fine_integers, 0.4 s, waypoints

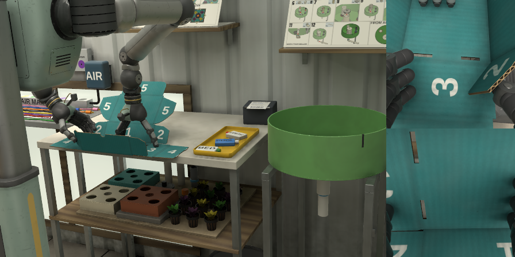R 467 -59 837, 0 0 -100, -10 100 0, 126, tips 0 -75 145, 23 74 147, 0 74 146, -23 74 147. L 427 154 859, 1 -70 -71, -100 -3 1, 81, tips 0 51 145, 23 -48 146, 0 -48 146, -23 -48 146. Base. Camera -975 -1035 1371, 85 44 -28, 44 -89 -6
46655,-5900,83733,-1494,31346,67,12610,0,-7499,14503,2303,7384,14686,0,7379,14632,-2303,7417,14679,42711,15368,85882,17936,-17381,7267,8131,0,5099,14495,2303,-4776,14637,0,-4802,14635,-2303,-4783,14631,0,0,0

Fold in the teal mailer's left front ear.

46263,-6055,82810,-1521,31423,-118,12610,0,-7459,14533,2303,7073,14806,0,7350,14636,-2303,7475,14668,44727,11024,86554,19433,-18795,5398,7976,0,4990,14445,2303,-4846,14636,0,-4799,14630,-2303,-4773,14627,3,-2,2
